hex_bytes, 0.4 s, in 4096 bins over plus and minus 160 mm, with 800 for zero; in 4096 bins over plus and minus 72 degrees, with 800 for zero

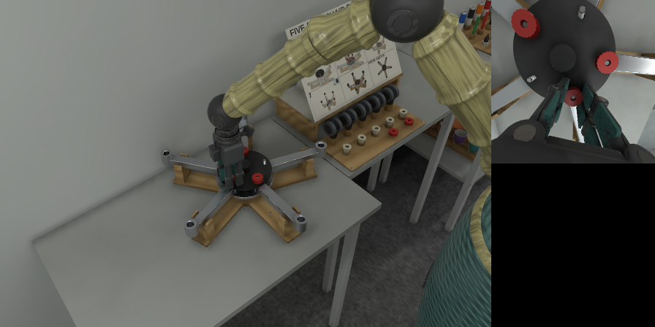R -80 923 865, 0 100 0, 44 0 -90, 25. Camera 1033, -3 71 70, 100 4 0

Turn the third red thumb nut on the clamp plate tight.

7FE807804802802803A5F
